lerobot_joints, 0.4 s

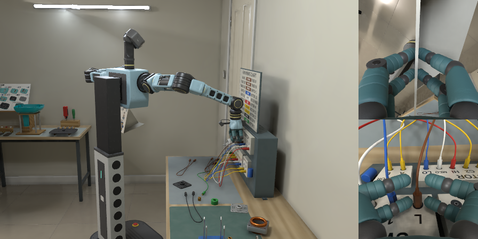R joints 28 99 -53 76 -76 65 104, 342 -652 231, 5 -4 -100, 58 81 0, 16, tips 19 -16 109, 19 16 109, -19 16 109, -19 -16 109. L joints 93 111 -85 113 -87 112 2, 248 518 360, -25 0 -97, 97 0 -25, 0, tips 19 4 129, 19 -9 129, -19 -9 130, -19 3 129. Torso joints 844. Base. Camera -918 -1799 713, 59 78 -21, 80 -60 1
{"right_j1.pos": 28.3, "right_j2.pos": 98.9, "right_j3.pos": -53.4, "right_j4.pos": 76.4, "right_j5.pos": -76.4, "right_j6.pos": 64.5, "right_j7.pos": 103.7, "right_grip.pos": 14, "right_thumb_x.pos": 18.6, "right_thumb_y.pos": -16.4, "right_thumb_z.pos": 108.8, "right_index_x.pos": 18.6, "right_index_y.pos": 15.7, "right_index_z.pos": 108.8, "right_middle_x.pos": -18.6, "right_middle_y.pos": 15.9, "right_middle_z.pos": 109.0, "right_ring_x.pos": -18.6, "right_ring_y.pos": -15.9, "right_ring_z.pos": 108.9, "left_j1.pos": 93.0, "left_j2.pos": 110.8, "left_j3.pos": -84.8, "left_j4.pos": 113.0, "left_j5.pos": -87.1, "left_j6.pos": 112.3, "left_j7.pos": 2.3, "left_grip.pos": 0, "left_thumb_x.pos": 18.7, "left_thumb_y.pos": 4.0, "left_thumb_z.pos": 128.9, "left_index_x.pos": 18.6, "left_index_y.pos": -8.6, "left_index_z.pos": 129.1, "left_middle_x.pos": -18.6, "left_middle_y.pos": -9.4, "left_middle_z.pos": 129.6, "left_ring_x.pos": -18.6, "left_ring_y.pos": 2.7, "left_ring_z.pos": 129.5, "t1.pos": 844.3, "forward.pos": 0.0, "left.pos": 0.0, "turn_left.pos": 0.0}

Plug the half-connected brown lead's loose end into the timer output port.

{"right_j1.pos": 32.0, "right_j2.pos": 120.2, "right_j3.pos": -66.9, "right_j4.pos": 103.6, "right_j5.pos": -70.1, "right_j6.pos": 53.2, "right_j7.pos": 108.9, "right_grip.pos": 28, "right_thumb_x.pos": 18.6, "right_thumb_y.pos": -23.4, "right_thumb_z.pos": 108.8, "right_index_x.pos": 18.6, "right_index_y.pos": 23.3, "right_index_z.pos": 108.8, "right_middle_x.pos": -18.6, "right_middle_y.pos": 23.4, "right_middle_z.pos": 109.0, "right_ring_x.pos": -18.6, "right_ring_y.pos": -23.6, "right_ring_z.pos": 109.0, "left_j1.pos": 93.0, "left_j2.pos": 110.8, "left_j3.pos": -84.7, "left_j4.pos": 113.2, "left_j5.pos": -87.2, "left_j6.pos": 112.4, "left_j7.pos": 2.4, "left_grip.pos": 0, "left_thumb_x.pos": 18.2, "left_thumb_y.pos": -14.0, "left_thumb_z.pos": 118.9, "left_index_x.pos": 19.1, "left_index_y.pos": 24.4, "left_index_z.pos": 103.6, "left_middle_x.pos": -17.6, "left_middle_y.pos": 28.6, "left_middle_z.pos": 97.7, "left_ring_x.pos": -17.6, "left_ring_y.pos": -31.3, "left_ring_z.pos": 102.4, "t1.pos": 845.0, "forward.pos": -0.2, "left.pos": 0.1, "turn_left.pos": 0.0}
